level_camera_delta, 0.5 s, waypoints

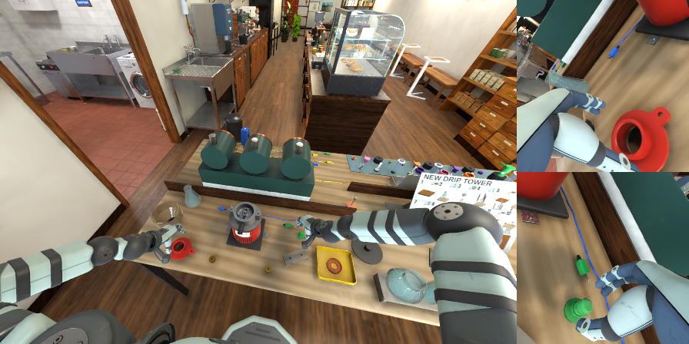R 193 712 351, 0 100 0, -30 0 95, 43, tips 13 12 105, 20 68 106, 6 66 105, -8 34 55. L -325 683 292, 0 100 -1, -21 -1 -98, 80, tips 13 7 104, 20 -86 105, 6 -86 105, -9 -34 55. Base. Head 10 45. Camera 1563, 0 71 71, 100 0 0

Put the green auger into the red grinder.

R500521500500500500484t500507500i500489500m500490500r500500500 L500500500500500500499t500500499i500500500m500500500r500500500 B500500500
